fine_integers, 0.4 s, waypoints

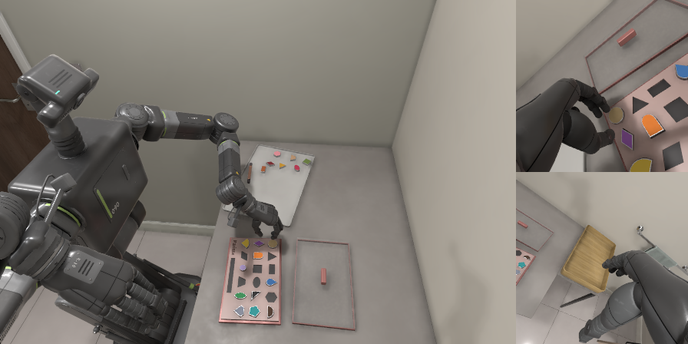R 313 -340 498, 0 0 -100, 100 0 0, 96, tips 15 -12 123, 21 106 124, 4 106 125, -13 107 122, -28 104 102. L 450 122 66, 1 0 -100, -99 -10 -1, 26, tips 15 -26 124, 24 -67 125, 6 -67 125, -10 -40 66, -22 -39 59. Base. Camera 590 -538 1019, -17 70 -70, 98 19 -4
31322,-34003,49771,-22209,-22199,-27,9600,1496,-1204,12306,2111,10565,12424,395,10633,12532,-1254,10668,12163,-2814,10436,10223,45031,12150,6640,-23283,21015,-107,2596,1510,-2618,12433,2400,-6748,12549,633,-6681,12511,-969,-3995,6557,-2153,-3925,5921,0,0,0

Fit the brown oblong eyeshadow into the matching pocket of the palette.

31256,-33951,49811,-22214,-22198,-29,9600,1492,-1200,12307,2112,10562,12425,393,10631,12533,-1256,10666,12164,-2816,10434,10224,41333,28426,6562,-22945,21460,3,2617,1501,-2630,12433,2398,-6765,12548,630,-6641,12510,-972,-4021,6483,-2133,-3924,5885,6,0,-2
